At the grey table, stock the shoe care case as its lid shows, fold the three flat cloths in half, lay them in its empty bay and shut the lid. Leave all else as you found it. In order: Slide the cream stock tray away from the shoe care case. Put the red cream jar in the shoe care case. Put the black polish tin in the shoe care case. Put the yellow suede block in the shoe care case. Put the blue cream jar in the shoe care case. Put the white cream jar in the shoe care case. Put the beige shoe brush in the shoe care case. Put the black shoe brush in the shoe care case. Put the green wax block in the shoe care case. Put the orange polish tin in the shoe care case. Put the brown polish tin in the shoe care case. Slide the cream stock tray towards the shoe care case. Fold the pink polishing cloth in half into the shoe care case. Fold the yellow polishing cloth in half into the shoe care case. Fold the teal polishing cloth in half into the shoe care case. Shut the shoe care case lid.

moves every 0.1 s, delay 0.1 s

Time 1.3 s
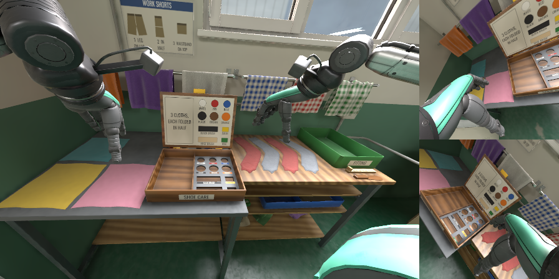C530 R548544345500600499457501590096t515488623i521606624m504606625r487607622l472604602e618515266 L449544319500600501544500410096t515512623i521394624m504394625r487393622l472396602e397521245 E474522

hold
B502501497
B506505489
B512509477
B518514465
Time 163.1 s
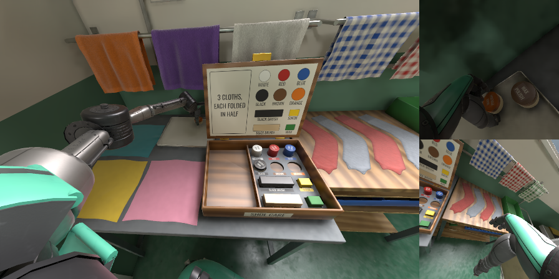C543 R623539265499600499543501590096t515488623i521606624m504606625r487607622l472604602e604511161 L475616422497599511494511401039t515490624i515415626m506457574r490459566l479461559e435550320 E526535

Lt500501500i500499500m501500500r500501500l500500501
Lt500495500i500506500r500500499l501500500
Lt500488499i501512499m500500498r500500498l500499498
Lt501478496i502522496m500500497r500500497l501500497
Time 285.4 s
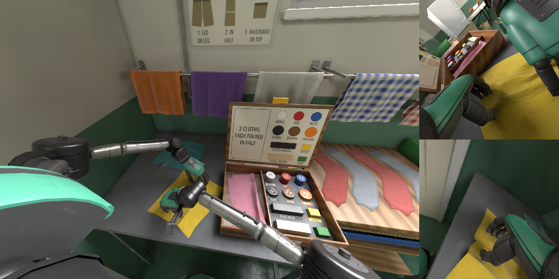C538 R460646315499600501409498542042t515520624i521577625m504577625r487575622l473577609e552586259 L480645351501600499409501542032t515474623i521427625m504426625r488427622l472425609e410559310 E526535

R502504501t502524494i500489498r500498500l500498500 Lt500496500i500504500m500503500r500504500l500504500
R500503501t501517496m500495499r500497500l500497500 Lt499505503m500502501r500504500l500504500
Rt499502501i500496500m500496500r500494500l500494500 L498503501t499506502r500504500l500504500
R501502500t499494503i500500501 Lt500505501m500502500r500504500l500504500
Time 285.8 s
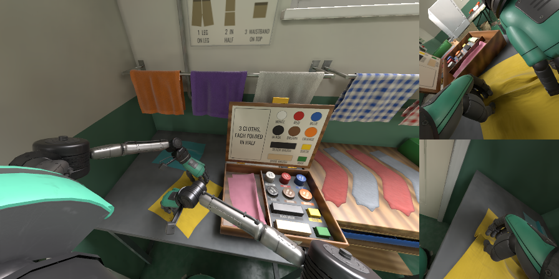C538 R460646315498600501409498542013t517541619i521566623m504571624r487571622l472574609e552586259 L481645350502600499409502542019t516465622i521431625m504430625r488432622l472430609e410560310 E526535

R501503500t499492503r500496500l500495500 Lt500504501r500503500l500503500
Rr500496500l500496500 L498503501t500505501i500500501m500502500
Rt499494502 Li500499500
R501504500t499494502i500502501
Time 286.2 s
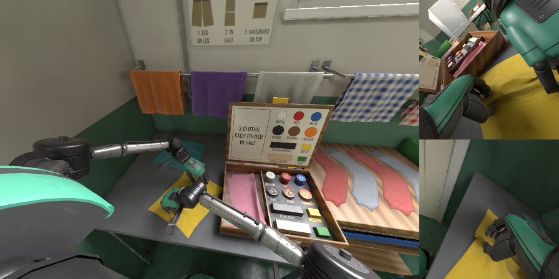C538 R460646315498600501409498542017t516536622i520566624m504570625r487565621l472567609e552586259 L481645350502600499409503542021t515467622i521432625m504431625r488435622l472433609e410560310 E526535

Rt499493502i500503501m500500501r500502500l500502500 L498503501t500506501i500498500m500499500r500498500l500498500
Rt499488502i501506501m500502501r500506500l500506500 Lt500509502i500497501m500497501r500494500l500495500
R502504500t499486502i501507501m500503501r500508500l500508500 Lt500511502i500496501m500496501r500492500l500492500
Rt499485502i501507501m500504501r500507500l500507500 Lt499512502
Rt500485502i500506501 Lt499513502i500495501m500496501
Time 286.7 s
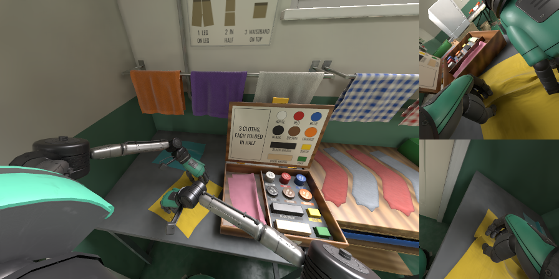C538 R460646315498600501409498542022t515532623i521568625m504570625r487569621l472572609e552586259 L481645350502600499409502542024t516470623i521431625m504430625r488430622l472429609e410560310 E526535

Rt500484502i500506501m500504501 Lt499513502i500495500
Rt500484502m500504500 Lt499514502m499497500
Rt500484502i500504500 L498503501t499515502i500497500m499497500
R502504500t500485502i500503500 Lt499515501i500501500
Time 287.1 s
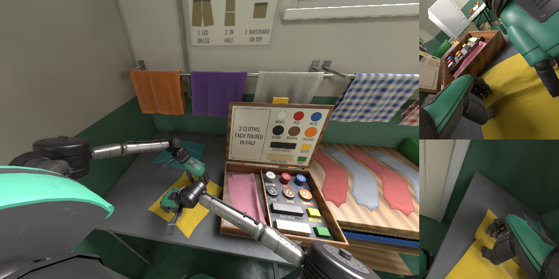C538 R460646315498600501409498542032t515526623i521573626m504573625r487573621l472575609e552586259 L481645350502600499409502542031t515473623i521426625m504427625r488427622l472425609e410560310 E526535

Rt500492502i500498500m500497500r500498500l500498500 Lt499508501i500502500m500503500r500502500l501502500
Rt501502500i500496500m500498500r500495500l500495500 Lt500499500m501502500r500504500l501504500
Rt501513497i500490498m500496499 Lt501487498i500506499m501504499
Rt502523493i500486497m500494498r500496500l500496500 Lt502478494i500511497m501505498
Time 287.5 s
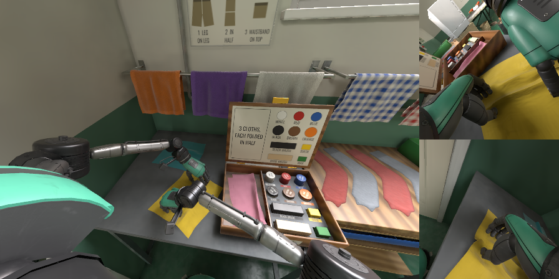C538 R459646315498600501409498542034t515524624i521573626m504573625r487572621l472573609e552586259 L481645350502600499409502542033t515475624i521427625m504428625r488429622l473427609e410560310 E526535

Rt502524493i500487497m500494498 L499502500t502476493i500512497m500506498r500502500l500502500
R500503501m500495499r500498500l500498500 Li500510498m500506499r500503500l500503500
Rt501508498i499493499m500496500r500496500l500496500 L499502501t500493498m500506499r500504500l500504500
R502502500t500499502i499496500r500495500l501496500 Lt499502501i500501500m500504500r500504500l500504500
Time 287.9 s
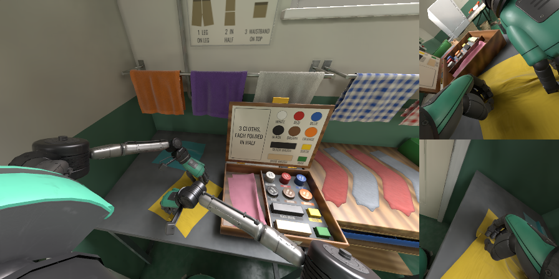C538 R460646315498600501409498542005t516545618i521562623m504567623r487568621l472570609e552586259 L481645350502600499409502542002t517453618i521438623m504432624r488432622l473430609e410560310 E526535

Rt500495503i500498500m500499501l501496500 L499502500t499506503i500500501m500502501r500503500l500503500
R502504501t500494503r500496500l500496500 Lt499508504i500498501r500503500l500503500
Rt499493503i500499500m500500501r500497500l500496500 L499503501t499509504i500497501
Rt499493503i500500501 Lt499506503i500497501r500502500l500502500
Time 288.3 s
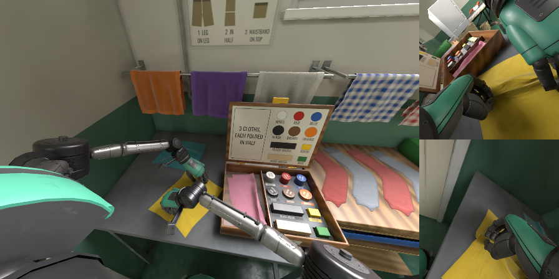C538 R460646315498600501409498542006t516542621i521562624m504564624r487563621l473565609e552586259 L481645350502600499409502542005t516457620i521439624m504435624r488436622l473434609e410560310 E526535

Rt499494502 Lt499505502
Rt499494502i500501501r500501500l500501500 Lt499506502i500497501r499500500
Rt499491502i500503501m500501501r500504500l500504500 Lt499510502i500496501m500499501r500497500l500497500
Rt499490502i500504501m500502501r500506500l500506500 L499503500t499512502r500496500l500496500
Rt499489502i500505501l500505500 Lt499513502i500496501r500496500l500496500
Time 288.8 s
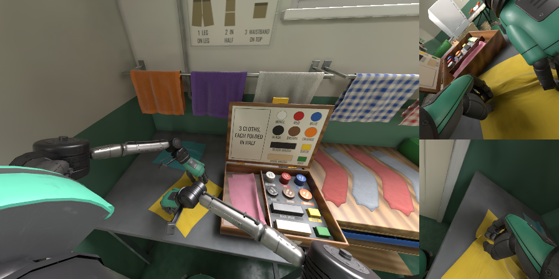C538 R460646315498600501409497542010t516538623i521561625m504564625r487562621l472563609e552586259 L481645350502600499409502542008t516460622i521438624m504436624r487437622l473436609e410560310 E526535

Rt499488502i500505501 L499503501t499513503i500496502
R502504501t500487502i500506501 Lt499514503i500496502m499497502
Rt500486502i501506501m500503501 Lt499514503
Rt500492502i500503501m500501501r500497500l500498500 L499503501t499508502i500499501m500500501r500502500l500502500
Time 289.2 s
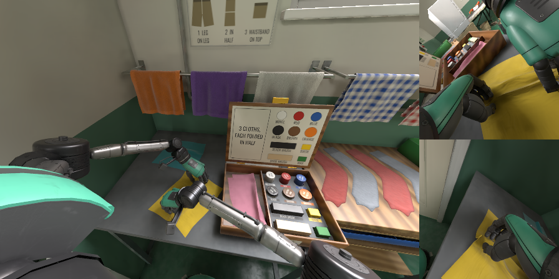C538 R460646315498600501409498542015t515534623i521563625m504565625r487566621l472568609e552586259 L481645350502600499409502542015t515466623i521437625m504435625r487434622l473432609e410560310 E526535

R502504500t500503500i500497500m500498500r500493500l500494500 Lt500496499i500503499m500502499r500507500l500506500
Rt501514497i500492498m500496499 L499503501t501486496i500508498m500504499
Rt502522492i500487496m500493497 Lt502481494i500510497m500505498
R502504501t502522492l500498500 Lt502482494i500510497l500502500
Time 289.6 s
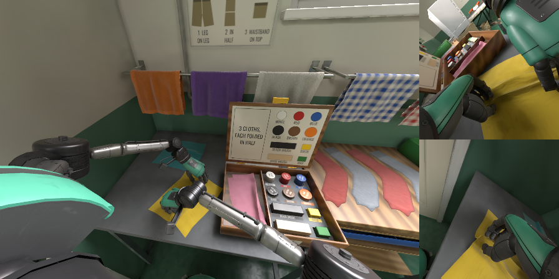C538 R460646315498600501409498542016t515533623i521564625m504564625r487561622l472563609e552586259 L481645350502600499409502542013t515465623i521438625m504436625r487439622l472437610e410560310 E526535

Ri499489497m500495498r500498500l500498500 Lt501488495i500509497m500505498r500502500l500502500
Lt501490496i499510497m500504499l500502500
Rt502512495m500495499l500498500 Lm500504499r500502500l500502500
Ri499489496m501495499r500498500l500498500 L499503500t501489495i499511496r500502500l500502500
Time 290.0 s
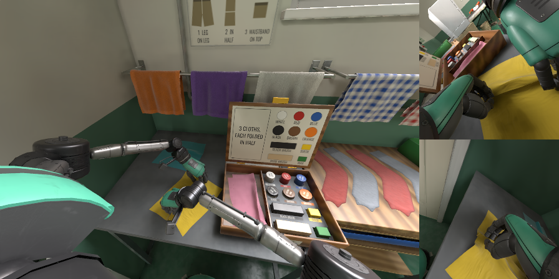C538 R460646315498600501409498542002t515544620i521560624m504561624r487558621l472561609e552586259 L481645350502600499409502542000t516454620i521441624m504441623r487442622l472439609e410560310 E526535

Rt502513494i500488496 Lm501504499r500502500l500502500
R503504501m501494498l500498500 L499503501t501488495i500512496l500502500
Rt502514494m500494498 Lr500501500
Rr500499500 Lm500504499r500501500
Lm500505499l500501500
Ri499487496 Lr500501500
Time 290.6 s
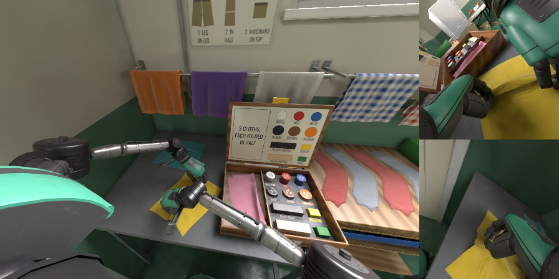C538 R460646315498600501409497542001t516544621i522560625m504560625r487557622l472558609e552586259 L481645350502600499409502542000t517454620i521441625m504441624r487444622l472442609e410560310 E526535

Rr500499500 Lt501487494i499513496m500505498r500501500
Ll500501500
Rt502515494m500493498l501499500 L498502500r500501500
Rr501499500 Li499513495
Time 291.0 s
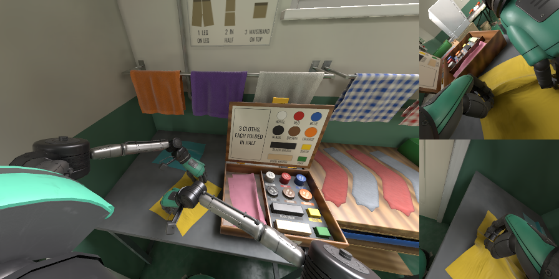C538 R460646315498600501409497542001t516544621i522560625m504560625r487556622l472558609e552586259 L481645350502600499409502542000t517454621i521441625m504443624r487445622l472443609e410560310 E526535

Ri499487495 L499503501t501486494m500504498r500501500
Rt502516493i499486495r500498500l500499500 Li499514495
Rm501493497
Lm501504499l500501500
Lr500501500
R502504500 L499502500
R502502500 L499501500t501486493
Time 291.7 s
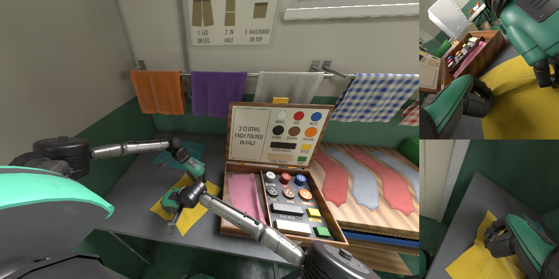C538 R460646315498600501409497542001t516544621i522560625m504560625r487555622l473556609e552586259 L481645350502600499409502542000t517454621i521441625m504444624r487447622l472445609e410560310 E526535

R502499500 L498499501m500504498
R502495500 L498495501i499515495
R502491500 L499491500
R501488499m500492497 L500489500t501485493l501501500
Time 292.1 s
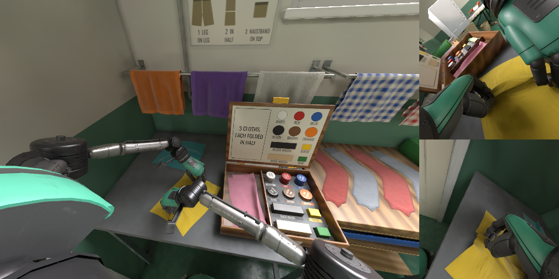C538 R460644315498600501409498542000t516545621i522559625m504560625r487554622l473556609e552586259 L480643350502600499409502542000t517454621i521441626m504445624r487447622l472445609e410559310 E526535

R501486499l500499500 L500488500m500504499r500501500
R501486499 L500487500
R501486500t502516493i498486495e505494505 L500486500
R501486500e507489509 L499485500t501484493i499515494
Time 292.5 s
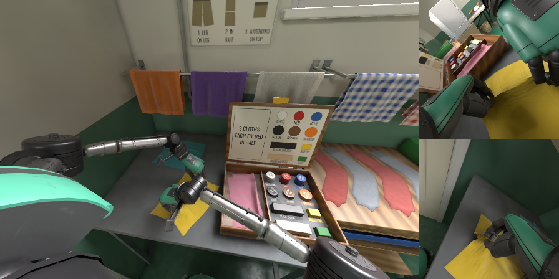C538 R461639315498600501409498542000t516545621i522559625m504560626r487554622l472555609e554585260 L480638350502600499409502542000t517454621i521442626m504446624r487448622l473446609e408557309 E526535

R501485500e507487509 L499485500m500504498l500501500
R502485499r500498500e506490506 L499485500
R503484499499498500500i500485495 L500483500500499500500i499516494
R506482498499496500500 L500481500500497500500r500501500
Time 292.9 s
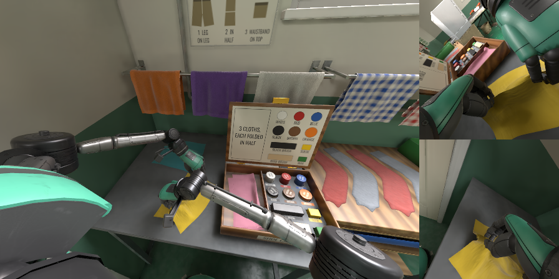C538 R461633315499600501409498542000t515544622i520559625m504559626r487554622l472555609e557581263 L480632350502600499409502542000t517453621i521441626m504446624r487448622l473447609e406555308 E526535

R509480497500495500500t502517492 L500479501500495500500
R511480496500494500500t502518492m501491497l500499500e516485508 L500478502500493500500
R513481496500494499500e517481509 L500479502500493500500
R512483497499494499500e514486506 L500482501500494500500
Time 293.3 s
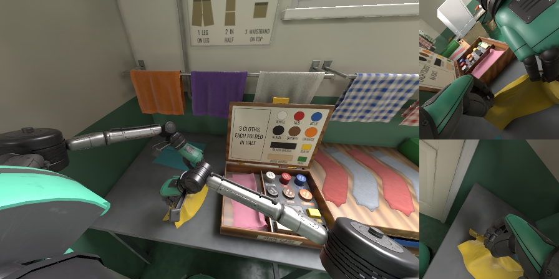C538 R465624314498600501406498535000t516544622i521558626m504559626r487553622l472555609e562576265 L480623351502600500406502535000t517453621i521441626m504446624r487449622l473447609e403551307 E526535

R511485497499494500500i499485494r501499499e511492502 L500484501500494500500
R510487497500494500500e510492502 L501487501500494500500
R510488498500495500500e510487504 L501487501500495500500
R509489498499495500500m500491496r500499500e510486504 L500490500500495500500
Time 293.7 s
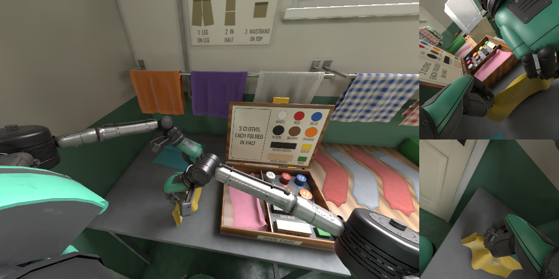C538 R470618312499600500404499527000t516544622i521558626m505559626r488553622l472554609e567572267 L480617351502600500404502526000t517453621i521441626m504446624r487449622l473447609e400548305 E526535

R509491498499495500500e509489503 L500491501500495500500
R509492498500495499500 L500492501500495500500
R508494498500495499500l500499500 L501494500500496500500
R506495499499496500500 L501496500500497500500
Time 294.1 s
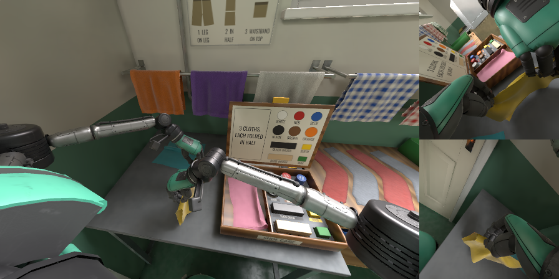C538 R474614312499600500402499520000t516544622i521558626m504559626r487553622l472554609e571567268 L480613351502600500402502519000t517453621i521441626m504446624r487449622l473447609e398547304 E526535

R504497499 L500499500500498500500
R502499500500499500500 L500500500
L500500500
hold
